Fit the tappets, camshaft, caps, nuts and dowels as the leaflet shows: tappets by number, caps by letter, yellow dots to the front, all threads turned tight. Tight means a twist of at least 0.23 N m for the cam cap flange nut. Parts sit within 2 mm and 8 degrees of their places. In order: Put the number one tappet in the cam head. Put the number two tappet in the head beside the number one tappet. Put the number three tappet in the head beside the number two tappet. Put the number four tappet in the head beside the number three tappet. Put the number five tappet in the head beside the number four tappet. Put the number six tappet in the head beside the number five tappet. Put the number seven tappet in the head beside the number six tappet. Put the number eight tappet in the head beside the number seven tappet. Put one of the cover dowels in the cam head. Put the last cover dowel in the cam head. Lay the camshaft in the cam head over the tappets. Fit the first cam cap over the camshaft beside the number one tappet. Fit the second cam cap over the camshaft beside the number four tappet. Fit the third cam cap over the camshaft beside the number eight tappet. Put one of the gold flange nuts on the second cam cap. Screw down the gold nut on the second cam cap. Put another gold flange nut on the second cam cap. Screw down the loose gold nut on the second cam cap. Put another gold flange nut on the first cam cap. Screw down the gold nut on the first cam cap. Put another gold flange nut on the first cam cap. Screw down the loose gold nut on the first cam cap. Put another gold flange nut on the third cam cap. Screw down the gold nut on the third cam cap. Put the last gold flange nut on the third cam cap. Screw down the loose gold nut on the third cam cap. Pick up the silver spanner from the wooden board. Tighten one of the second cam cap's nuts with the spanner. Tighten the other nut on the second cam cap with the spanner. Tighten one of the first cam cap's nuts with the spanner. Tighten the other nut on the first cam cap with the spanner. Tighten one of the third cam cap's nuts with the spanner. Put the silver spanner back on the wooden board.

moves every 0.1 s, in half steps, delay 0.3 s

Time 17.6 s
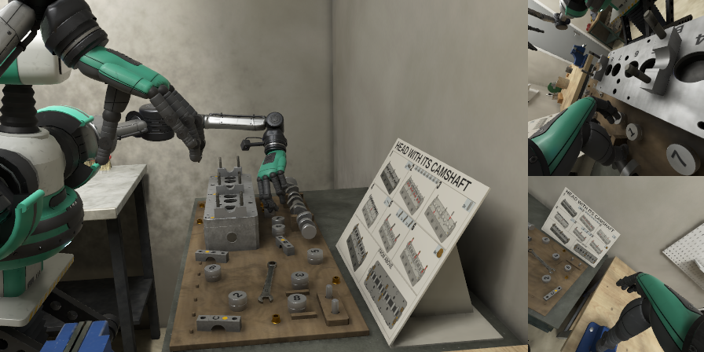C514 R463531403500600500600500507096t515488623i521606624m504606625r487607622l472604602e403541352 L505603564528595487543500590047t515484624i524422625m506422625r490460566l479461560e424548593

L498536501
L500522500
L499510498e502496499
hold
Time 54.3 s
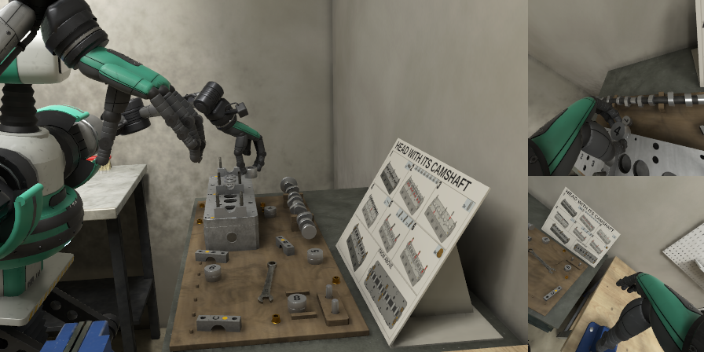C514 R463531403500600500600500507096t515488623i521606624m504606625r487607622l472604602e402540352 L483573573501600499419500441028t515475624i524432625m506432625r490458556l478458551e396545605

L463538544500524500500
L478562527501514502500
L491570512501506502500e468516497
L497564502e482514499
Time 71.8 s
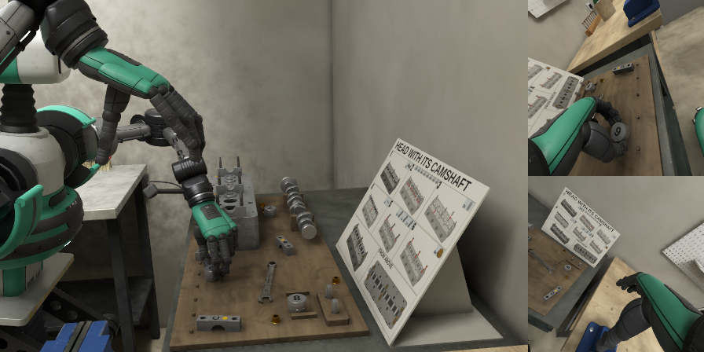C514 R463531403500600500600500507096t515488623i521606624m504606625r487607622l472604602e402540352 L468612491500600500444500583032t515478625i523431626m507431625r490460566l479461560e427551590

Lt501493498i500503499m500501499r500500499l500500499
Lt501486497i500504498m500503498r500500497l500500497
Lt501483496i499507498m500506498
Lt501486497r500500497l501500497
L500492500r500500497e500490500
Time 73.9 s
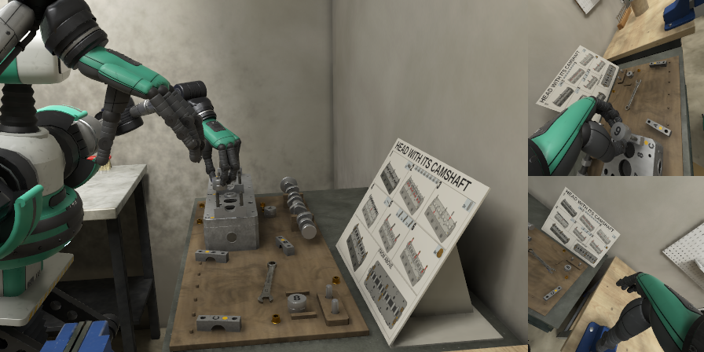C514 R463531403500600500600500507096t515488623i521606624m504606625r487607622l472604602e402540352 L472574534501600499427501568028t515476624i524432625m506433625r490457556l478459551e391546606

L506546576502488499500
L504536550502492499500
L501524527
L500514510
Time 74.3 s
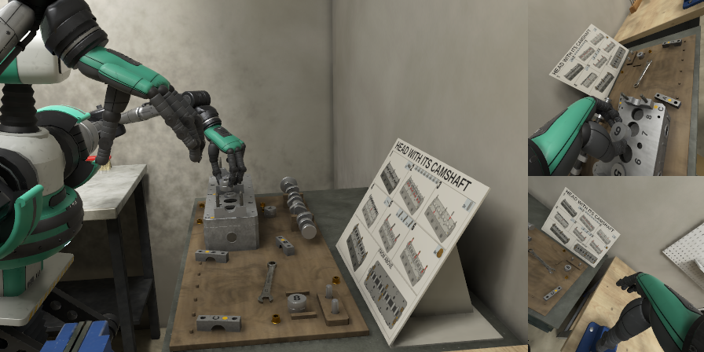C514 R463531403500600500600500507096t515488623i521606624m504606625r487607622l472604602e402540352 L474584557500600499419501559028t515476624i524432625m506433625r490457556l478459551e380550607

hold
hold
L500500500
hold
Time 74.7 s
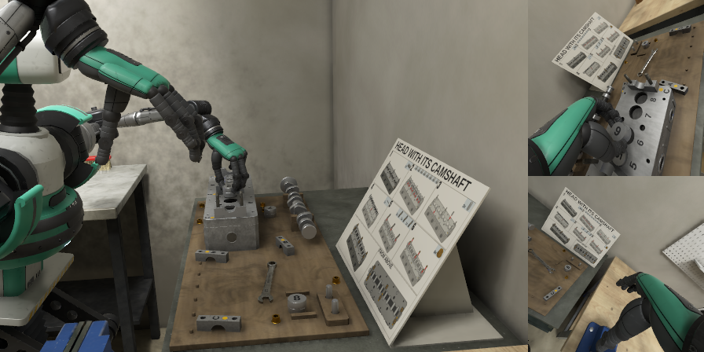C514 R463531403500600500600500507096t515488623i521606624m504606625r487607622l472604602e402540352 L474588560501600500418501558028t515476624i524432625m506433625r490457556l478459551e378551607

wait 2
L500506500494498502500
L500512503487498503500
L500514503490500503500
L500512503496498501500
L500508500498488501500
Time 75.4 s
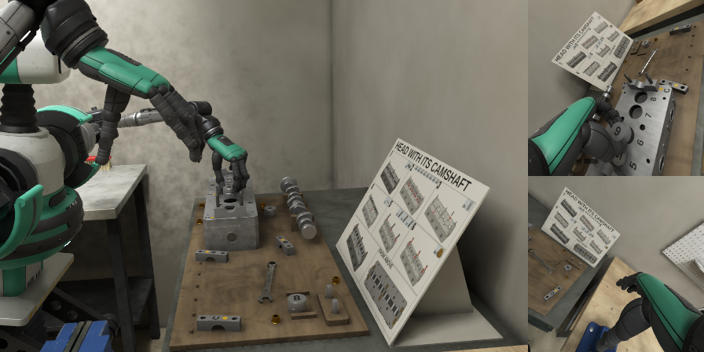C514 R463531403500600500600500507096t515488623i521606624m504606625r487607622l472604602e402540352 L474589560500600497418501557028t515476624i524432625m506433625r490457556l478459551e378551607

L499504498500476500500
L499502498500466500500e486506498
L499502498500466500500
L498506501500480500500
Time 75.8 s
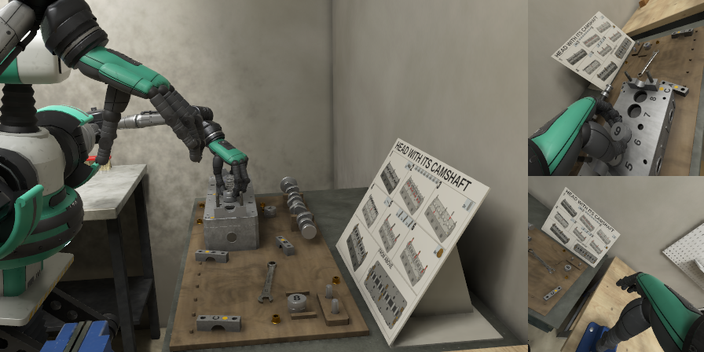C514 R463531403500600500600500507096t515488623i521606624m504606625r487607622l472604602e402540352 L474591561499600493415503553028t515476624i524432625m506433625r490457556l478459551e376551607

L500508500500498500500
L500510500500510500500
L500512500500514500500
L499510498500512500500
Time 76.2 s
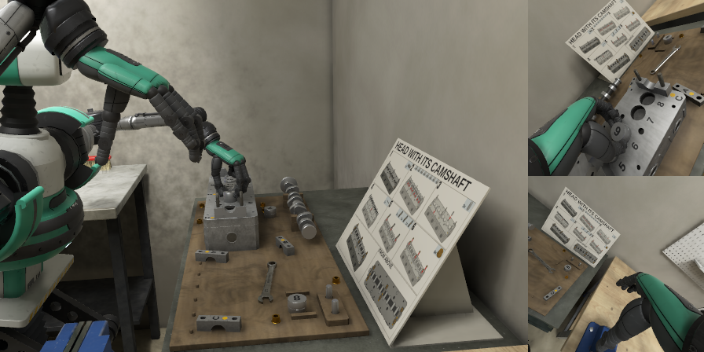C514 R463531403500600500600500507096t515488623i521606624m504606625r487607622l472604602e402541352 L474592561501600493407503537028t515476624i524433625m506433625r490457556l478459551e375552607

hold
L500502497
hold
Lt502489498i499505499m500505499
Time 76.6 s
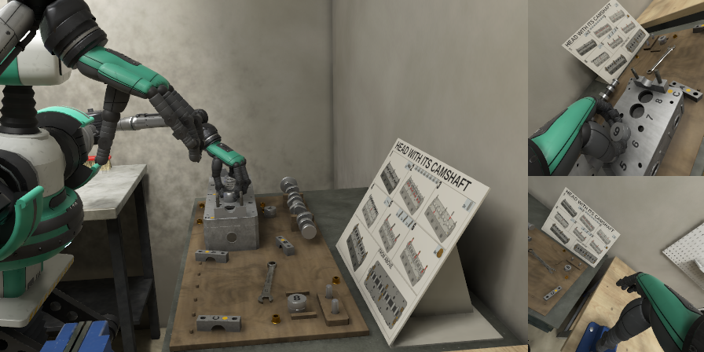C514 R463531404500600500600500507096t515488623i521606624m504606625r487607622l472604602e402541352 L474593561500600493410503543028t515476624i524433625m506433625r490457556l478459551e375552607

Lt501496500i500502500m500502500
Lt500501500i500499500m500499500
L499498498t500501500i500499500m500499500
L499494498t500501500i500498500m500498500
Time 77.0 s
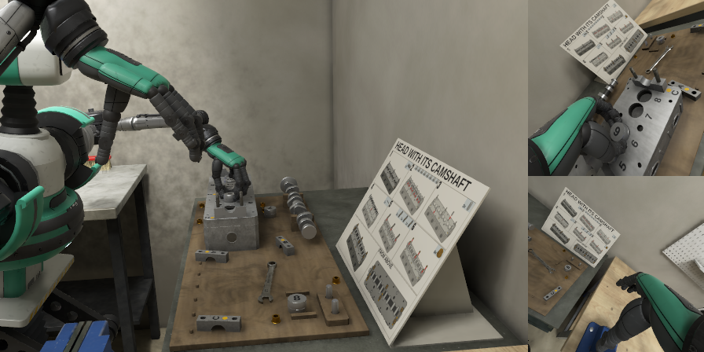C514 R463531403500600500600500507096t515488623i521606624m504606625r487607622l472604602e402541352 L474593561500600493410503544029t515476624i524432625m506433625r490457556l478459551e375552607

L501484502501498502500t500502500i500497500m500498500
L504474505503494500500t500506500i500493500m500493500r500502504l500500502
L511466511504482499500i500493500m500492500r500501503l500501503
L519462518504470499500i500495500r500502507l501502506
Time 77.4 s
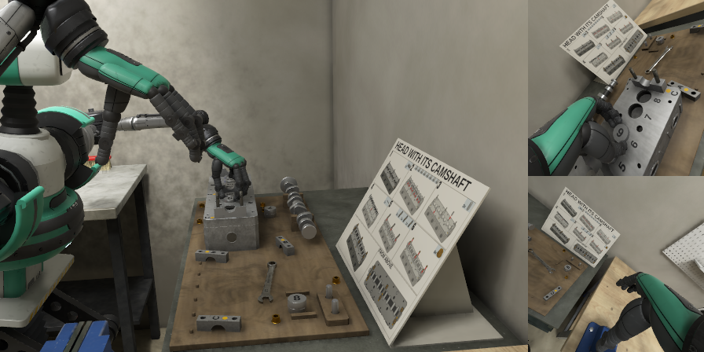C514 R463531403500600500600500507096t515488623i521606624m504606625r487607622l472604602e402541352 L474592561500600493410503543033t514478625i524430625m506430625r490457556l478459551e375552607

L529462528507454499500t501502500r500501505
L537464535510442500500i500499500r500500504l500500503
L542466541512434499500r500500502l500500502
L545470541513430500500r500500502l500500502e560484499
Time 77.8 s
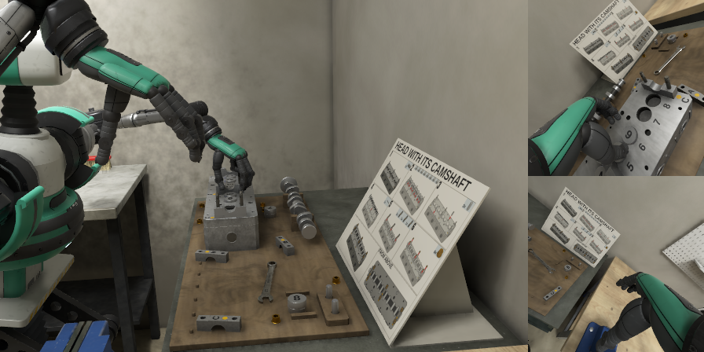C514 R463531403500600500600500507096t515488623i521606624m504606625r487607622l472604602e402541352 L478585564501600497403502525046t515484625i524423625m506423625r490459563l479461557e378551607

Re493496501 L546480543512428503500e571478493
L546494543512430503500r500501501e579476491
L546518543512430506500
L546538543511430507500
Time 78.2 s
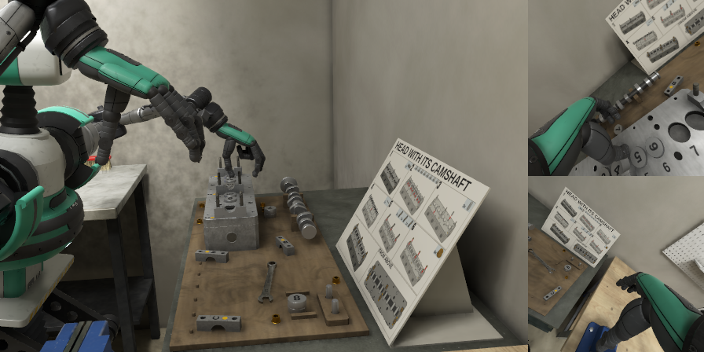C514 R463530403500600500600500507096t515488623i521606624m504606625r487607622l472604602e402540352 L486580572501600504401501484047t515484625i524423625m506422625r490459565l478461559e389548606

L543558540511434507500
L538572536509442508500
L528574526508456507500
L519570518504470505500
